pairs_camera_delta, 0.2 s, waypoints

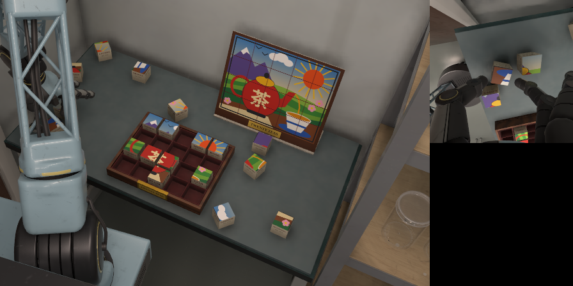R -454 -66 1483, 0 54 84, 61 -67 43, 57, tips 0 -41 176, 30 125 157, 0 39 178, -30 124 157. Base. Camera 1242, 6 -60 -79

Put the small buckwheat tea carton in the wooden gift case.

position x=+0 y=+10 z=+15 rotation rx=-0.2 ry=+0.1 rz=-0.3 grip=-15 thumb thumb_x=+0 thumb_y=+8 thumb_z=+0 index index_x=+0 index_y=+0 index_z=+0 middle middle_x=+0 middle_y=-8 middle_z=+0 ring ring_x=+0 ring_y=+0 ring_z=+0 | base forward=+0 left=+0 turn_left=+0.0
